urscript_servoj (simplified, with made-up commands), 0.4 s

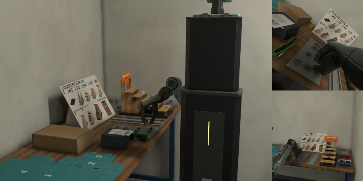R joints -64 -6 142 16 -98 -18, 179 371 69, 1 8 -100, 1 100 8, 14, tips 19 39 149, 31 73 150, 8 73 149, -13 48 80. Torso joints 562. Base. Camera -1645 -138 656, 93 30 -21, 30 -95 -1
servoj([-1.1092, -0.1056, 2.4861, 0.2858, -1.7018, -0.3112])
rq_move(224)
set_thumb([0.019, 0.039, 0.149])
set_index([0.031, 0.073, 0.150])
set_middle([0.008, 0.073, 0.149])
set_ring([-0.013, 0.048, 0.080])
set_torso([0.562])
set_base([0.000, 0.000, 0.0000])

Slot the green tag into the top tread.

servoj([-1.1424, -0.1626, 2.4803, 0.2687, -1.6360, -0.3024])
rq_move(223)
set_thumb([0.019, 0.040, 0.149])
set_index([0.031, 0.074, 0.150])
set_middle([0.009, 0.073, 0.149])
set_ring([-0.013, 0.048, 0.079])
set_base([0.000, 0.000, -0.0004])
